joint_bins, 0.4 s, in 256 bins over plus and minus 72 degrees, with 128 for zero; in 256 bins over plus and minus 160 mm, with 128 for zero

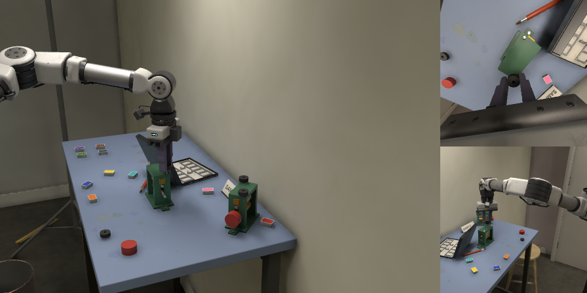R joints -48 111 100 90 69 81 -167, 792 34 123, 1 0 -100, 79 62 1, 24. Torso joints 604. Base. Camera 304 -1002 603, 51 79 -35, 84 -54 0

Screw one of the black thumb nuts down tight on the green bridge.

128 131 125 127 125 131 132 3 128 128 128 128
